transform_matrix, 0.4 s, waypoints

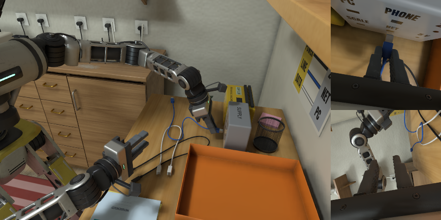R 441 121 122, 19 98 2, 0 2 -100, 26. L 593 355 47, 46 9 -88, 18 -98 0, 15. Base. Camera 695 -318 552, -33 77 -55, 92 40 1
right matrix: 0.981 -0.001 0.192 0.441 -0.192 0.016 0.981 0.121 -0.004 -1.000 0.015 0.122; gripper: 0.026
left matrix: 0.868 0.182 0.462 0.593 0.161 -0.983 0.085 0.355 0.470 0.000 -0.883 0.047; gripper: 0.015
base: 0.000 0.000 0.000

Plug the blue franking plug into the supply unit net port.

right matrix: 0.981 -0.001 0.192 0.441 -0.192 0.016 0.981 0.120 -0.004 -1.000 0.015 0.122
left matrix: 0.867 0.182 0.464 0.603 0.157 -0.983 0.092 0.358 0.473 -0.007 -0.881 0.047; gripper: 0.000
